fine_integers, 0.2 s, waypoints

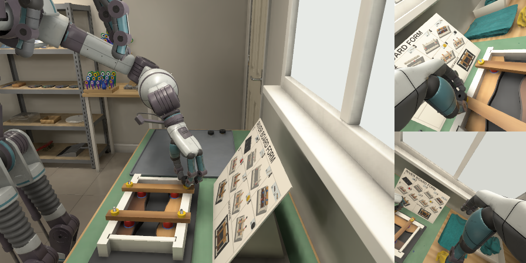R 497 -461 532, 0 0 -100, 100 0 0, 119, tips 21 -14 152, 30 130 154, 6 130 155. L 623 -113 111, 0 1 -100, -76 65 1, 23, tips 23 -36 153, 34 -79 154, 9 -80 153. Base. Camera 699 -873 561, -5 93 -36, 100 5 -1
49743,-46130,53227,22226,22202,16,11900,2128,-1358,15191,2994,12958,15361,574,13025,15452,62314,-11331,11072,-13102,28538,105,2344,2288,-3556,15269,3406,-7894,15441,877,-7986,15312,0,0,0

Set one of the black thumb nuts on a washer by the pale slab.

49762,-46142,53232,22228,22201,13,11900,2124,-1353,15192,2996,12954,15362,572,13023,15453,62296,-11381,11023,-8213,30357,-5,812,2370,-5114,14917,3204,-7027,15238,876,-7398,15172,-9,11,-3
